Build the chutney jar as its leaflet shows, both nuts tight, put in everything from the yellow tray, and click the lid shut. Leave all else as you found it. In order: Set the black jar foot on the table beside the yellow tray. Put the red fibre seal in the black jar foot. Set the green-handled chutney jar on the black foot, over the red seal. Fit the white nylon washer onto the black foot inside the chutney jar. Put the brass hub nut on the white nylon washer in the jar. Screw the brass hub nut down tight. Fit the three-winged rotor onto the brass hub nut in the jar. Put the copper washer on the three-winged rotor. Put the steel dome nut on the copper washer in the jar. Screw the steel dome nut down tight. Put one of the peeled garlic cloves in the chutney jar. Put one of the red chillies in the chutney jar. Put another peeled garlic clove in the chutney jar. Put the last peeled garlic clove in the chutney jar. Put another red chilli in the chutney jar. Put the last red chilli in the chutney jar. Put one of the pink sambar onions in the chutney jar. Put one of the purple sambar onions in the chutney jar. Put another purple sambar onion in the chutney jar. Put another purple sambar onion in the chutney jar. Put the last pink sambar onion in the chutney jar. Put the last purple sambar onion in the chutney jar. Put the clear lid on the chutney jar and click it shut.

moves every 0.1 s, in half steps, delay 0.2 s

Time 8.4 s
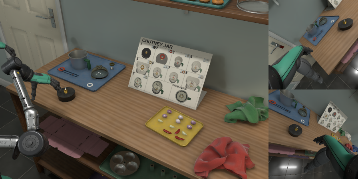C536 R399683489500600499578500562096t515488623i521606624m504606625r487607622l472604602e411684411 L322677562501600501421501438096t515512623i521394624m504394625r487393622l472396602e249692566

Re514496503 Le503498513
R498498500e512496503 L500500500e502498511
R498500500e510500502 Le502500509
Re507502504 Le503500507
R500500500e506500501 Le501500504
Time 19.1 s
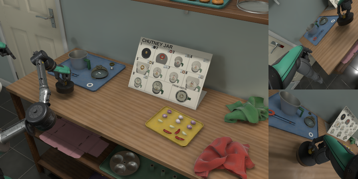C536 R409700536500600500579500562000t506538621i525560624m507545562r490543556l478542551e410676441 L322678562501600501422501438071t515512623i515396624m506457574r490460566l479461560e251692572

Rt515524491i502480492 B502498499
Rt506522492i502484494 B506495497
Rt497517494i502486495 B510492496
Rt493513495i502487495 B514489494
Rt493512496i502486495 B518485492
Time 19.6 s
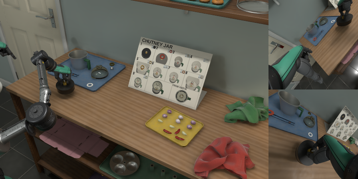C536 R411700536500600500579500562004t526534623i515561624m507545562r490543556l478542551e412676440 L323678562501600501421501438071t515512623i515396624m506457574r490460566l479461560e253692572

Rt495513496i503484494 B521482490
Rt497516494i503481492 B524480489
Rt499518493i504480492 B528477488
Rt499522492i504478492 B531475486
Rt499525490i504476490 B532473485
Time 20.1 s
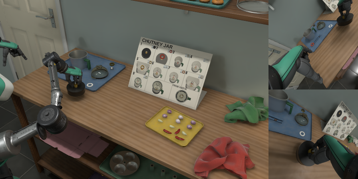C536 R430700530500600500581500559006t519533623i515562624m507545562r490543556l478542551e429676434 L343678560501600501419501441071t515512623i515396624m506457574r490460566l479461560e276692572

Ri504474489 B533472485
B535471485
Rt506526490i499473487 B536470484
Rt508525490i504475489 B536470483
Rt505523491i504478491 B536470483
